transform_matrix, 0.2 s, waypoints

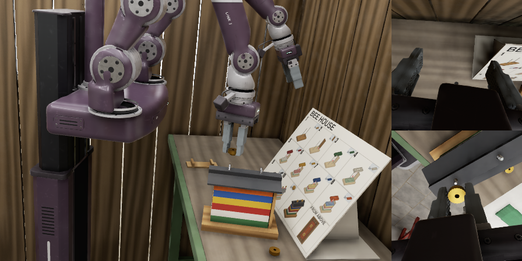R 360 -173 214, 0 1 -100, 94 -33 0, 25. L 551 239 329, 42 4 -91, 11 -99 0, 94. Base. Camera 321 -1108 555, -6 95 -31, 99 9 9
right matrix: 0.328 0.945 0.004 0.360 0.945 -0.328 0.005 -0.173 0.006 0.002 -1.000 0.214; gripper: 0.025
left matrix: 0.901 0.111 0.419 0.551 0.102 -0.994 0.045 0.239 0.421 0.003 -0.907 0.329; gripper: 0.094
base: 0.000 0.000 0.000

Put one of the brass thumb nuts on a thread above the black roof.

right matrix: 0.328 0.945 0.005 0.358 0.945 -0.328 0.006 -0.174 0.007 0.003 -1.000 0.198; gripper: 0.015
left matrix: 0.901 0.112 0.419 0.551 0.102 -0.994 0.044 0.239 0.421 0.003 -0.907 0.329
